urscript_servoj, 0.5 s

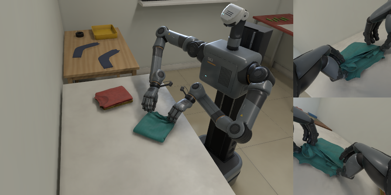R joints 11 96 -52 129 -51 -14 138, 455 -177 820, 29 34 -89, 85 33 40, 29, tips 17 24 123, 26 70 125, 6 69 124, -15 69 121. L joints 46 26 -92 125 -17 -113 112, 406 -44 818, 43 -5 -90, -88 -24 -41, 30, tips 17 -24 124, 26 -70 125, 6 -70 124, -15 -70 121. Torso joints 556. Base. Camera 1124 664 1671, -49 -65 -58, -81 59 2
servoj([0.1986, 1.6731, -0.9075, 2.2436, -0.8863, -0.2360, 2.4010]) # right
rq_move(177) # right
set_thumb([0.017, 0.024, 0.123]) # right
set_index([0.026, 0.070, 0.125]) # right
set_middle([0.006, 0.069, 0.124]) # right
set_ring([-0.015, 0.069, 0.121]) # right
servoj([0.8021, 0.4559, -1.6086, 2.1764, -0.2964, -1.9715, 1.9628]) # left
rq_move(176) # left
set_thumb([0.017, -0.024, 0.124]) # left
set_index([0.026, -0.070, 0.125]) # left
set_middle([0.006, -0.070, 0.124]) # left
set_ring([-0.015, -0.070, 0.121]) # left
set_torso([0.556])
set_base([0.000, 0.000, 0.0000])

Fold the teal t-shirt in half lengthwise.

servoj([0.1185, 1.7149, -0.8246, 2.2606, -0.9717, -0.2274, 2.5041]) # right
rq_move(176) # right
set_thumb([0.017, 0.023, 0.124]) # right
set_index([0.026, 0.070, 0.124]) # right
set_middle([0.006, 0.070, 0.124]) # right
servoj([0.7894, 0.4275, -1.6102, 2.1823, -0.3144, -2.0032, 1.9472]) # left
rq_move(177) # left
set_thumb([0.017, -0.024, 0.123]) # left
set_index([0.026, -0.069, 0.125]) # left
set_middle([0.006, -0.069, 0.125]) # left
set_ring([-0.015, -0.069, 0.121]) # left
